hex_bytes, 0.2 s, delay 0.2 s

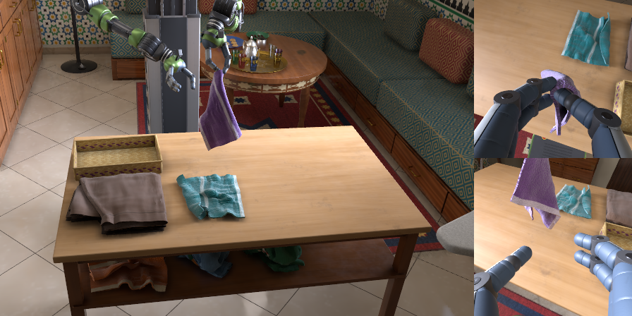R -165 821 1882, 44 49 -76, -81 -14 -56, 50, tips 0 -34 146, 12 33 147, -12 33 147. L -20 695 1756, 29 83 -48, -92 10 -38, 0, tips 0 9 146, 12 -4 148, -12 -6 147. Base. Camera 1036, 3 52 85, 100 -5 0

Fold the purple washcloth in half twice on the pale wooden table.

8087FF8057E58087FF9A78008008008008008008008008008078018018017FF80EFFF800800800800800800800800800800800800
